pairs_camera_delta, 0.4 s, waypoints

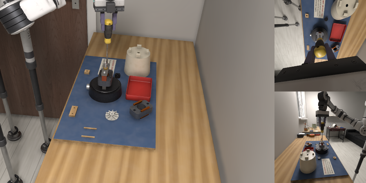R -115 -256 1147, -8 79 61, 96 -10 26, 32. Base. Camera 827, 8 -79 -61

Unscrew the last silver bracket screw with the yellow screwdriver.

position x=-1 y=+0 z=+3 rotation rx=+4.4 ry=-39.7 rz=-30.9 grip=-32 | base forward=+0 left=+0 turn_left=+0.0
